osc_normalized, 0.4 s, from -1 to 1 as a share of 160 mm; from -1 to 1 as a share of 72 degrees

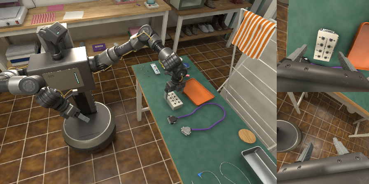R 475 100 148, 7 48 -88, 79 51 34, 68. L 419 656 76, 2 -1 -100, -12 99 -1, 102. Camera 1001 245 859, -64 19 -74, 29 96 0

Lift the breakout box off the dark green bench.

[0.068, 0.348, -0.051, 0.285, 0.257, -0.343, -0.23, 0.012, 0.049, -0.012, 0.001, -0.005, 0.008, -0.85]
